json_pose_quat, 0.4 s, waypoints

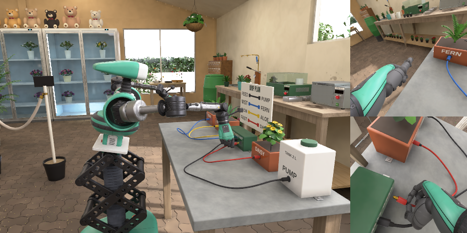R 644 -211 876, 26 40 -88, -10 -90 -43, 0, tips 14 37 107, 19 52 110, 7 46 62, -10 43 55, -22 42 50. L 437 455 969, 31 -21 -93, -56 -83 0, 0, tips 65 -96 80, 22 -56 84, 5 -57 88, -12 -53 84, -29 -50 73. Base. Camera 166 -1450 1324, 13 97 -21, 99 -14 -2
{"right": {"position": [0.644, -0.211, 0.876], "rotation": [0.215, -0.966, 0.078, -0.119], "gripper": 0.000, "thumb": [0.014, 0.037, 0.107], "index": [0.019, 0.052, 0.110], "middle": [0.007, 0.046, 0.062], "ring": [-0.010, 0.043, 0.055], "little": [-0.022, 0.042, 0.050]}, "left": {"position": [0.437, 0.455, 0.969], "rotation": [0.057, 0.938, -0.290, 0.181], "gripper": 0.000, "thumb": [0.065, -0.096, 0.080], "index": [0.022, -0.056, 0.084], "middle": [0.005, -0.057, 0.088], "ring": [-0.012, -0.053, 0.084], "little": [-0.029, -0.050, 0.073]}, "base": [0.000, 0.000, 0.000]}

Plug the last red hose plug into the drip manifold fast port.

{"right": {"position": [0.648, -0.210, 0.876], "thumb": [0.018, 0.049, 0.100], "index": [0.021, 0.040, 0.101], "ring": [-0.010, 0.044, 0.056], "little": [-0.022, 0.041, 0.050]}, "left": {"position": [0.437, 0.456, 0.969], "rotation": [0.058, 0.938, -0.291, 0.182], "index": [0.022, -0.057, 0.084], "little": [-0.030, -0.049, 0.072]}}
